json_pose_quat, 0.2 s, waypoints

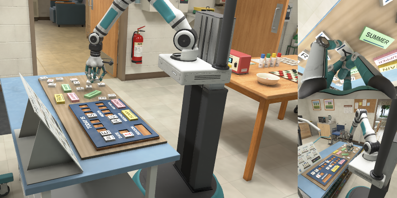R 495 -281 78, 2 -3 -100, 99 15 2, 35, tips 0 -37 146, -20 7 93, 11 17 148, -11 17 148, 13 4 122. Base. Camera 806 1489 684, -33 -87 -37, -94 33 7
{"arm": {"position": [0.495, -0.281, 0.078], "rotation": [0.018, 0.653, 0.757, -0.002], "gripper": 0.035, "thumb": [0.000, -0.037, 0.146], "index": [-0.020, 0.007, 0.093], "middle": [0.011, 0.017, 0.148], "ring": [-0.011, 0.017, 0.148], "little": [0.013, 0.004, 0.122]}, "base": [0.000, 0.000, 0.000]}

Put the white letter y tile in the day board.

{"arm": {"position": [0.520, -0.218, 0.079], "rotation": [0.024, 0.653, 0.757, -0.003], "gripper": 0.021, "thumb": [0.000, -0.027, 0.143], "middle": [0.009, 0.009, 0.145], "ring": [-0.009, 0.010, 0.145], "little": [0.014, 0.005, 0.121]}}
